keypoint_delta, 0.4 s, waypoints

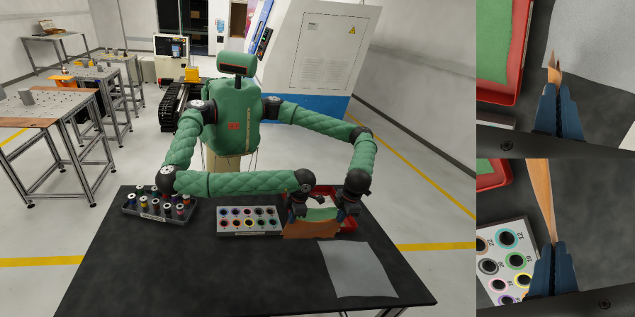R 270 710 628, -1 100 0, 9 0 -100, 2. L 480 710 647, 0 100 0, 9 0 -100, 2. Base. Camera 1747, 4 56 83, 100 -7 0

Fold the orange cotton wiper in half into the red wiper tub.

R541501553500500495500500504 L541500553501501506501500497 B500500500
